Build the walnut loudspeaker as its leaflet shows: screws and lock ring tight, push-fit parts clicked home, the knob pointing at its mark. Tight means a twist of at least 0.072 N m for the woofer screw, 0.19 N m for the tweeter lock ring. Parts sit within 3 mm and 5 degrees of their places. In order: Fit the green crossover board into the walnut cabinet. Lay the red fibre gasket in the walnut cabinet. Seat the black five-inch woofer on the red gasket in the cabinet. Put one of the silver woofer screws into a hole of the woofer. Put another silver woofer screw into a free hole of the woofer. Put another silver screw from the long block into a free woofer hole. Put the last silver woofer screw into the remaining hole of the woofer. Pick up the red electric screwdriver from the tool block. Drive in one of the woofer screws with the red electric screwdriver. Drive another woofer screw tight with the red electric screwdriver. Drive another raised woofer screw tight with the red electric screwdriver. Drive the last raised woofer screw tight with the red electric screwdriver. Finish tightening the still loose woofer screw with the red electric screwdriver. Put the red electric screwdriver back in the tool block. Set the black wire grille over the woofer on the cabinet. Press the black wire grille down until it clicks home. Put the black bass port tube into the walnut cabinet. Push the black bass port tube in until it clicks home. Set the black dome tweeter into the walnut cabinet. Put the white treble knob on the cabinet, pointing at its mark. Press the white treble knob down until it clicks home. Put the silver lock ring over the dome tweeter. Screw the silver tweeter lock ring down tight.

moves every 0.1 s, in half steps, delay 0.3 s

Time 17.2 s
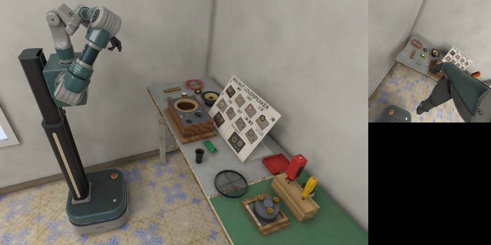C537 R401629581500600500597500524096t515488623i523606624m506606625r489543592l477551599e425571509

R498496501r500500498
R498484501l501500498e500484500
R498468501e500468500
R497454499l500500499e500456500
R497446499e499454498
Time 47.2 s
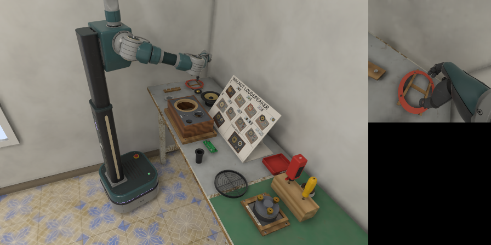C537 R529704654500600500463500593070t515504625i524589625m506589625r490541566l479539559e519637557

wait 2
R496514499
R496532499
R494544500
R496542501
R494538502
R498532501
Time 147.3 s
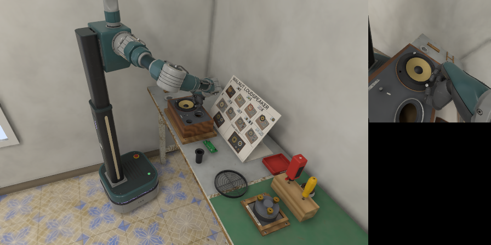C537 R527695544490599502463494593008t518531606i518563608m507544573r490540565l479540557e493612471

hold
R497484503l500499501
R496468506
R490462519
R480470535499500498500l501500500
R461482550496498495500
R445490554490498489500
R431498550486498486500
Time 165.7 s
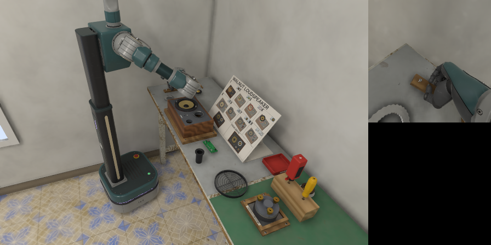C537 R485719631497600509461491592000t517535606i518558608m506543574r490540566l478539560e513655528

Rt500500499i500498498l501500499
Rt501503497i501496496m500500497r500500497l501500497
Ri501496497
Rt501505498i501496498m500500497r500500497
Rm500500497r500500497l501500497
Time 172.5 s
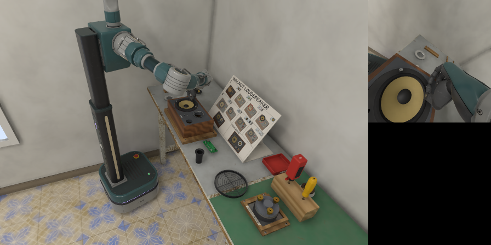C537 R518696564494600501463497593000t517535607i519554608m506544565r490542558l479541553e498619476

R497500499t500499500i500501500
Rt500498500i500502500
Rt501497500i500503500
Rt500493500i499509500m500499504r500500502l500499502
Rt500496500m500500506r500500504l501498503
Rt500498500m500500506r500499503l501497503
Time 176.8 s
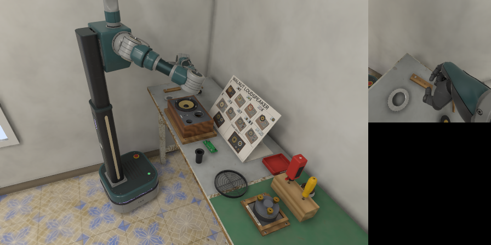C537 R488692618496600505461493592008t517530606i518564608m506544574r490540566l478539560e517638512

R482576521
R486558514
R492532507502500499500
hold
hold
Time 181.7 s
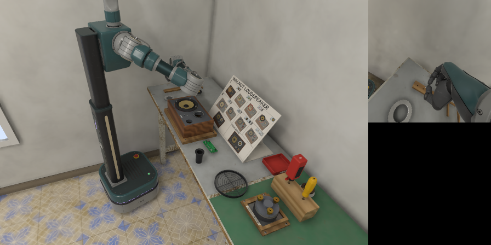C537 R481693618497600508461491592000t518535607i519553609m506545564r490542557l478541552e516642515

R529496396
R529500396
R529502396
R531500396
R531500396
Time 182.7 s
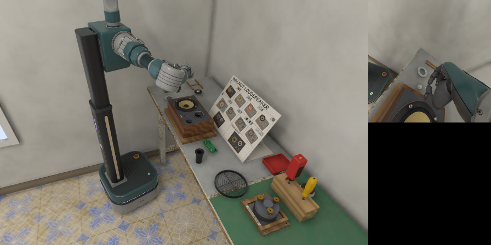C537 R496685566497600509462491592000t518535607i519553609m506545564r490542557l478541552e490609469

R522506414498500501500
R518512432
R511524460
R505536483
R501528497
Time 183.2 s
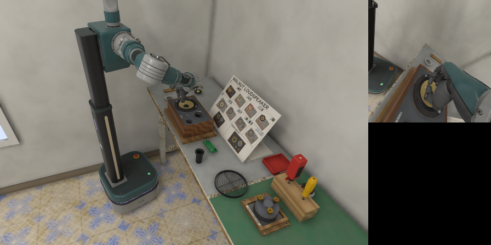C537 R504686541497600509463491592000t518535607i519553609m506545564r490542557l478541552e475599461

hold
R498500501
hold
hold
hold
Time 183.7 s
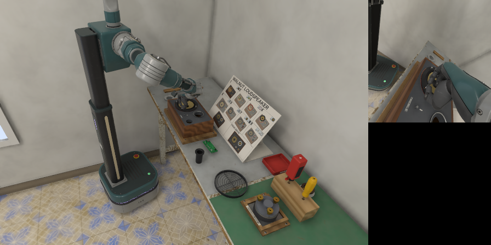C537 R506691535497600508462491592000t518535607i519553609m506545564r490542557l478541552e475599461

hold
R499506504496500508500
R503512508495500515500
R503512508496500514500
hold
hold
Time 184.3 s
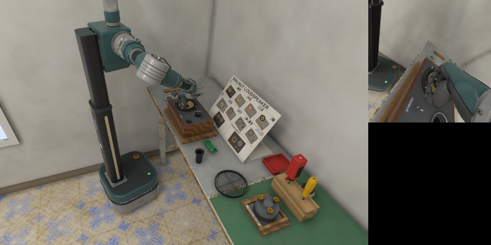C537 R506692535493600507463491592000t518535607i519553609m506545564r490542557l478541552e476600461

hold
hold
hold
hold
hold
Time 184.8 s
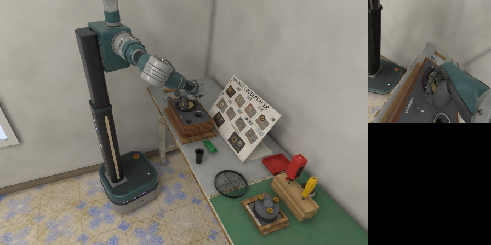C537 R506693536489599506463490592000t518535607i519553609m506545564r490542557l478541552e479602463

R498500501
R498504501
R498506501
R498506501
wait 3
R496500501
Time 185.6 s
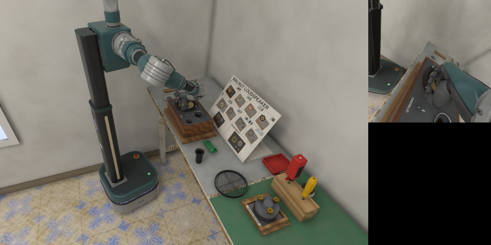C537 R506694536489599506463490592000t518535607i519553609m506545564r490542557l478541552e480602463

R496502501
R498504501
hold
hold
hold
R496500501
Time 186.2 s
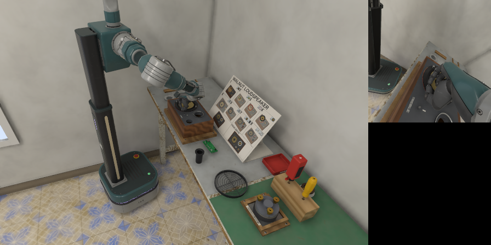C537 R506695536489599506463490592000t518535607i519553609m506545564r490542557l478541552e480602463

R496502501
hold
R499502503
hold
hold
hold
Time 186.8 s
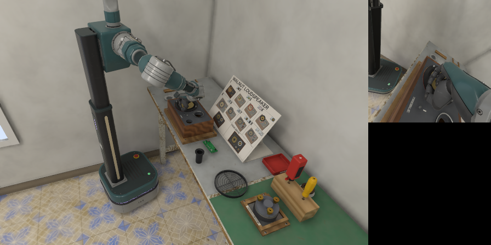C537 R506695536489599506463490592000t518535607i519553609m506545564r490542557l478541552e480602463

Rt500502499i500498498
R498498501t500499500i500499500
Ri500501500
Rt500498500i500502500
Rt500497500i500504500m500500501
Rt500493501i499510499m500499505r500500502l500499502
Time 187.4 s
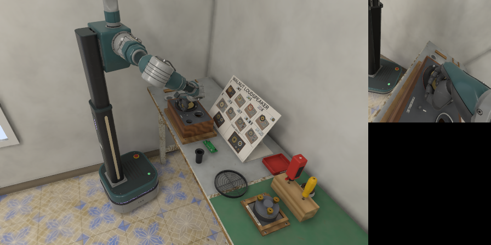C537 R506696536489599506463490592000t518534607i519553609m506545564r490542557l478541552e480603463

Rt500496500m500499507r500497504l501497503
Rt500499500m500499507r500498506l500498505
Rt500502499m500500505r500500504
Rr500501503l500500503
Rr500500502l501501503
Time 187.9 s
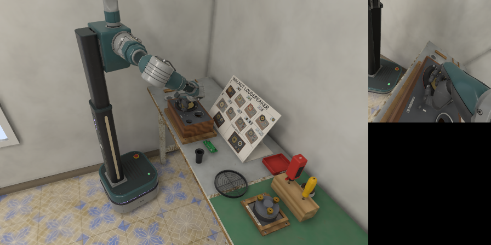C537 R506695536489599506463490592010t517528607i518562608m506544569r490541559l478540554e480603463

Rm500500501r500500502l501500502
Rr500500502
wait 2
R499486503
R503472503
R511464507
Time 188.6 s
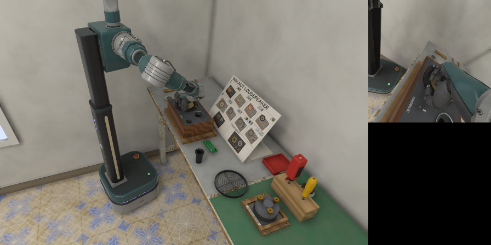C537 R506695536489599506463490592009t518530606i518564608m506544574r490541566l479539559e480603463

R515468507
R513480506
hold
hold
hold
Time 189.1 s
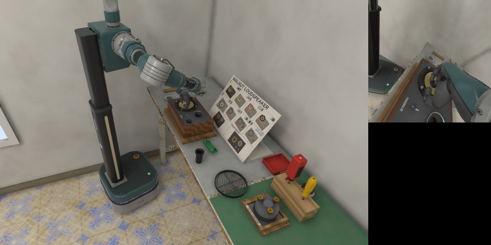C537 R508689537489599506463490592009t518530606i518564608m506544574r490541566l479539559e479602463

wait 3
R496478501
R498454501
R498430501
R496422501
R496426501
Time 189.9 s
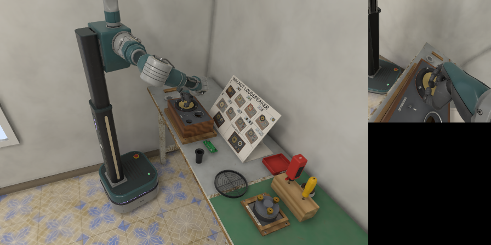C537 R509686537489599506463490593009t518530606i518564608m506544574r490541566l479539559e479601463

R499440503
R499466503
hold
R498498501
hold
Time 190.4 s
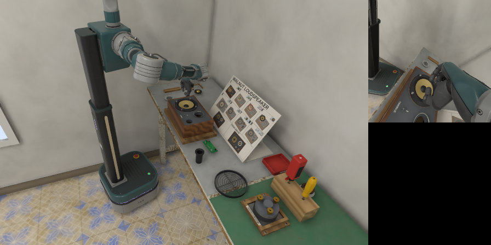C537 R509669537489599506463490593009t518530606i518564608m506544574r490541566l479539559e472597460

hold
Rt500499502i499501502m500500501
Rt501494509i499509511m499501512
Rt501479517i500525517m498512533
Rt500466516i503535514m497540547
Rt498466508i504531505m501561538
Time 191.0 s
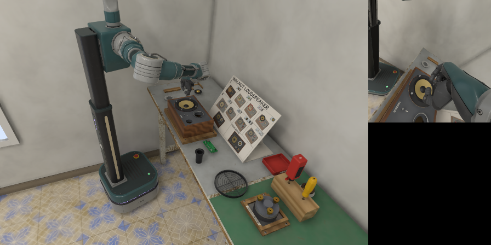C537 R509669537489599506463490592009t518530607i518565609m506544575r490541566l479539559e472597460

Rt497477500i506517499m502544519
Rm502527502
Rm501510499
Rt499498500
hold
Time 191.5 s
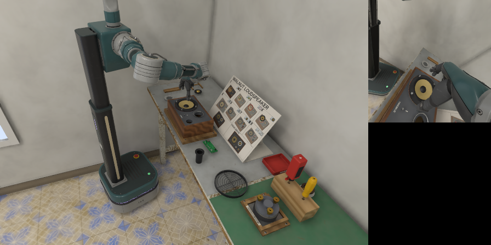C537 R509669537489599506463490592096t516490624i522605625m506598626r490541566l479539559e472597460

hold
hold
R506482498499508498500t500511502i500495501m500494500
R513462495499518498500t500516502i500489501m500489500
R523442492499528498500t500515501i500488501m500488500
R526432491497534499500t500503500i500490500m500489500
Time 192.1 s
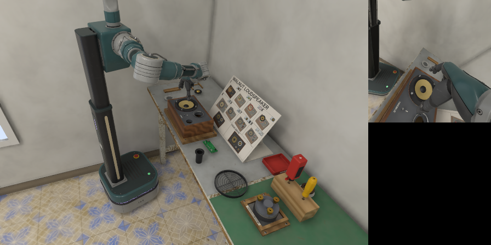C537 R509669537489599506463490592096t515488623i523605624m506606625r490541566l479539559e472597460

R531432487497536499500t500502500i500497500m500495500
R533440486497536499500t500501500i500497500m500496500
R541450483499538498500t500506500i500501500m500499500
R551458482497538497500t500500499i500499500m500498500
R560468479497538497500t500501500
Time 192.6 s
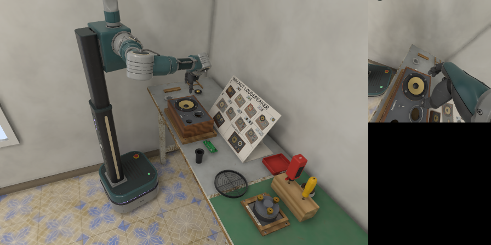C537 R515655534492599507486492599075t515501625i523591626m506591625r490541566l479539559e464593458

R566476477497538499500t500505500i500496500m500496500r500500498l500501498
R573486472497538499500t500501500i500501500m500499500r500499500l500501500
R577492471497536499500t500499500i500499500r500500501l500500501
R577498471497536499500m500502500
R577500473497538497500
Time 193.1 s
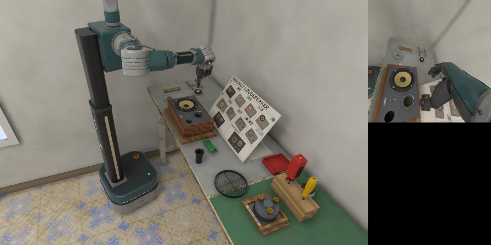C537 R529646529495600507519494598069t515505625i523590626m506589625r490541566l479539559e462590458

R577500471497538497500
R575500471497538497500
R575500471496538499500
R577498473496538499500
R577498473496538499500
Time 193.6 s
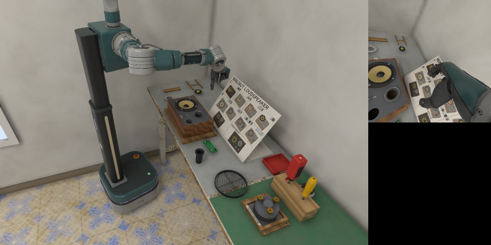C537 R549645521498600506549496587069t515505625i523589626m506589625r490540566l479539560e468590460

R577500471497536499500
R580500469497536499500
R586500467496534499500
R584498468496536499500
R577500471496536499500
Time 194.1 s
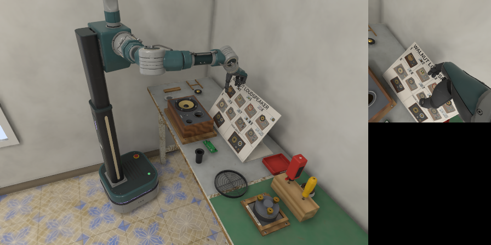C537 R569645513499600504575498566070t515505625i523589626m506589625r490540566l479539560e477592463

R563498475496536499500
R552498479496534499500
R545498482497530499500
R540498486497522499500
R523498492497514499500
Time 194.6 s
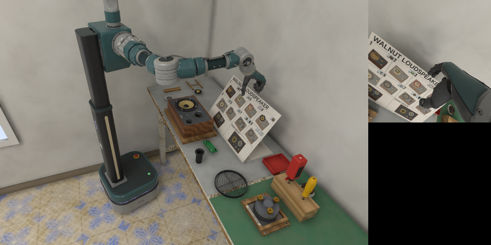C537 R590645505500600501592500540070t515505625i523589626m506589625r490540566l479539560e490604469

hold
hold
hold
R496498501
B499499500
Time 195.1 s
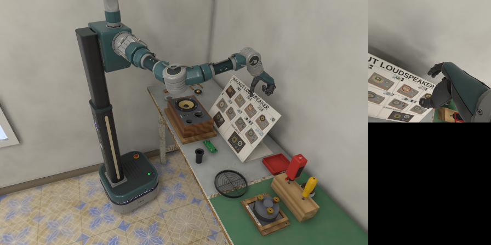C537 R598645502500600500597500524070t515505625i523589626m506589625r490540566l479539560e497614474

B498496501
B495491502
B492486503
R497500497 B488481504
B485477505
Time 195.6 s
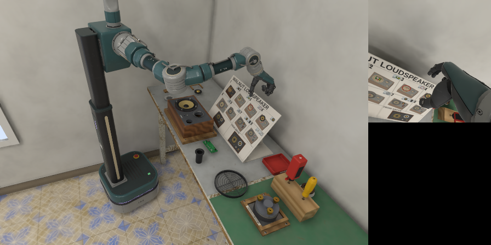C537 R598645501500600500597500524070t515505625i523589626m506589625r490540566l479539560e497614474

B483472506
B481468506
B479464507
B477462508
B475459509
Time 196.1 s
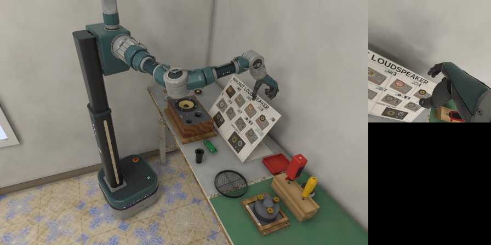C537 R600645492500600500597500525070t515505625i523589626m506589625r490540566l479539560e499614464

B474456510
B472453510
B471452510
B470451510
B471450511
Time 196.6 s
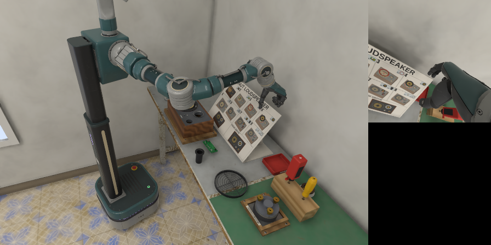C537 R604645475500600500596500528070t515505625i523589626m506589625r490540566l479539560e504614444

B471450511
B471450511
B470451511
B471452510
B472454509
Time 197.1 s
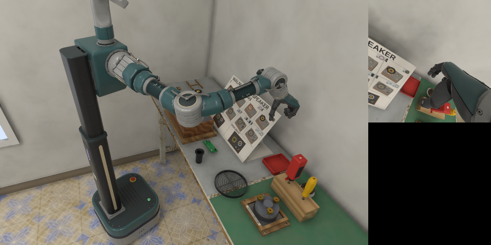C537 R610645454500600500595500532070t515505625i523589626m506589625r490540566l479539560e511614419

B474456509
B475459509
B477462509
B479465507
B482469507
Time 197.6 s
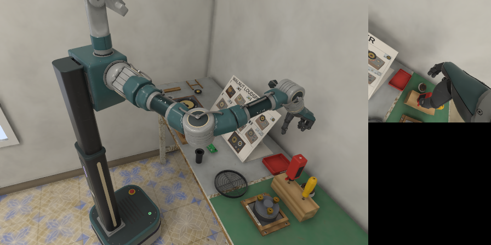C537 R616645433500600500594500535070t515505625i523589626m506589625r490540566l479539560e518614394

B484473506
B487478505
B489482504
B492487502
B495492502
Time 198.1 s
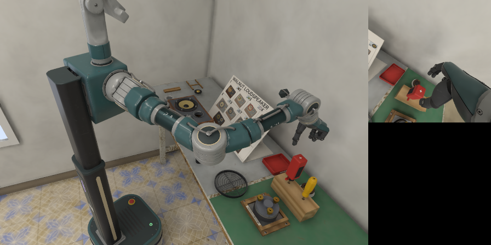C537 R621645419500600500593500538070t515505625i523589626m506589625r490540566l479539560e525614378

hold
hold
hold
hold
hold
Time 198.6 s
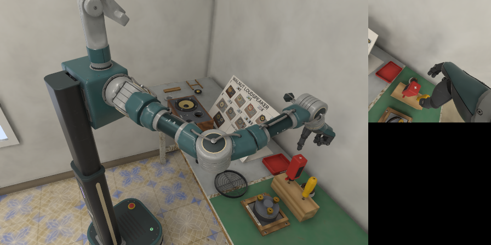C537 R623645414500600500592500538070t515505625i523589626m506589625r490540566l479539560e527614372

R493514492
R492532488
R488550483500502500500
R487556481
R487554481500502500500
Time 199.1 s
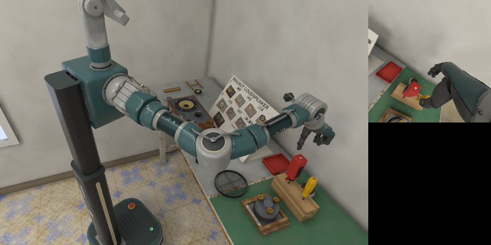C537 R623646414500600500592500538070t515505625i523589626m506590625r490540566l479539560e526614371

R490542484500502500500
R493524492
hold
hold
hold
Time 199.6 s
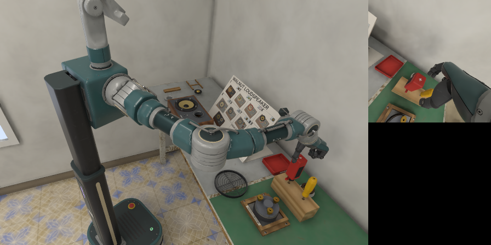C537 R621659410500600500593500537070t515505625i523589626m506590625r490540566l479539560e523607367

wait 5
R494498502
hold
hold
hold
R502506516
